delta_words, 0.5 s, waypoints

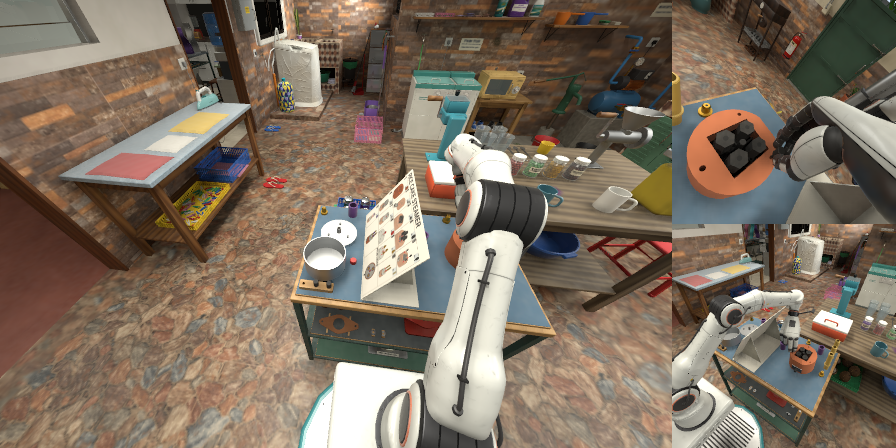R 449 577 509, 1 100 -5, 26 -5 -96, 7, tips 21 51 176, 34 81 178, 9 78 178, -14 61 79, -32 59 72. Base. Camera 730, 0 71 71, 100 0 0

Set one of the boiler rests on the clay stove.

R down 13 away 1 tipaway 1 close 7t501511497i498493497m500497499r500500500l501500500 B500501500
